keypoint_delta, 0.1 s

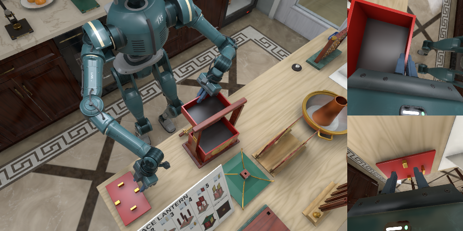R -156 982 245, -37 90 -24, 56 1 -83, 45. L 112 883 622, -44 86 -28, -55 -1 84, 6. Base. Camera 1064, -1 86 52, 100 1 0

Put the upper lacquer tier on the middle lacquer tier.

R500500500 L483499489503500493497500503 B500500500
